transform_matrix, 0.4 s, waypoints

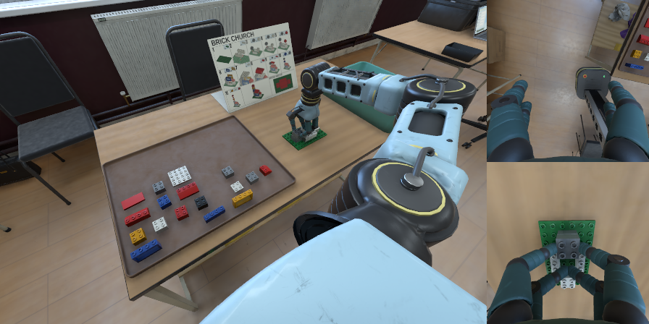R 372 -626 49, 1 -8 -100, 98 -19 3, 24, tips 18 -20 130, 19 20 131, -19 5 126, -19 -5 126. L 396 339 314, 0 0 -100, 0 -100 0, 112, tips 19 66 131, 19 -66 131, -19 -66 131, -19 66 131. Head -44 50. Camera 106 -53 557, 46 -45 -77, -70 -72 0
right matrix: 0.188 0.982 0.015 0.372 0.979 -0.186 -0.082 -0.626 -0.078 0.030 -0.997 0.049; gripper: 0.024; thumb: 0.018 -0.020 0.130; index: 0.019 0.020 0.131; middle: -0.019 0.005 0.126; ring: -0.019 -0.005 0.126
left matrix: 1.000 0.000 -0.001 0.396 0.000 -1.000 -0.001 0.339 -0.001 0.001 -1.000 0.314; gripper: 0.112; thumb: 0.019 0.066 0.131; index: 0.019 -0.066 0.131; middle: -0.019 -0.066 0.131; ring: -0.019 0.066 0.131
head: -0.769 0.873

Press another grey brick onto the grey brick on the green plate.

right matrix: 0.187 0.982 0.011 0.372 0.979 -0.186 -0.083 -0.626 -0.080 0.027 -0.996 0.038; gripper: 0.009; thumb: 0.018 0.011 0.113; index: 0.019 -0.026 0.098; middle: -0.019 -0.023 0.104; ring: -0.019 0.024 0.104
left matrix: 1.000 0.001 -0.002 0.396 0.001 -1.000 -0.001 0.339 -0.002 0.001 -1.000 0.314
